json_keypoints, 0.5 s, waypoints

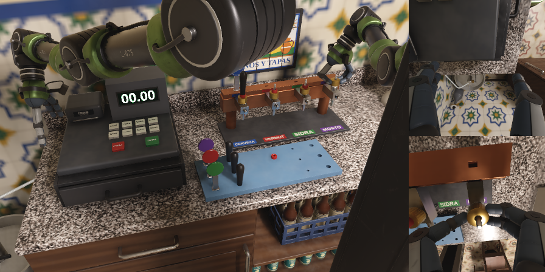R 682 -358 1090, 2 -5 -100, -1 -100 5, 25, tips 0 -21 129, 12 21 130, -12 21 130. L 580 627 1150, 0 0 -100, -99 12 0, 126, tips 0 75 145, 12 -74 147, -12 -74 147. Base. Camera -289 327 1687, 79 -15 -60, -21 -98 -4
{"right": {"points": [679.2, -352.2, 1209.8, 681.7, -335.1, 1088.9, 681.4, -380.4, 1091.0], "thumb": [0.0, -21.3, 128.8], "index": [11.5, 21.5, 130.4], "middle": [-11.5, 20.7, 130.3]}, "left": {"points": [580.4, 627.1, 1269.5, 507.7, 635.9, 1149.6, 652.8, 618.3, 1149.4], "thumb": [0.0, 75.2, 145.4], "index": [11.5, -74.1, 146.5], "middle": [-11.5, -74.1, 146.5]}, "base": [0.0, 0.0, 0.000]}

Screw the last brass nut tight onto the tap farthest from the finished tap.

{"right": {"points": [678.9, -351.8, 1200.3, 681.6, -342.3, 1079.8, 681.4, -372.6, 1081.2], "thumb": [0.0, -15.3, 126.4], "index": [11.5, 16.3, 128.1], "middle": [-11.5, 14.9, 127.6]}, "left": {"points": [580.4, 627.1, 1269.5, 507.7, 635.8, 1149.6, 652.7, 618.2, 1149.4]}}
